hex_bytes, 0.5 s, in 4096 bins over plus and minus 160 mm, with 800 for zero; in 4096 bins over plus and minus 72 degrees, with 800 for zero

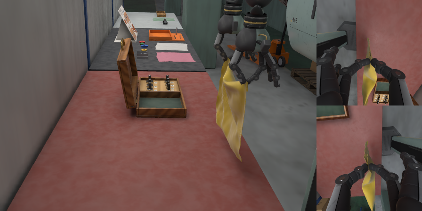R 254 287 1116, 0 100 0, 100 0 3, 0, tips 0 -10 144, 23 77 145, 0 6 145, -23 89 140. L 260 288 871, 0 100 0, -100 0 -3, 0, tips 0 12 143, 23 -77 145, 0 -5 144, -23 -77 145. Base. Camera 611, 1 40 92, 100 -2 0

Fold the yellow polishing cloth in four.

8145799F380A7FD801FFF8008008008008008008008008008008008007F6A62A00800800800FFF800800800800800800800800800800800800800800800
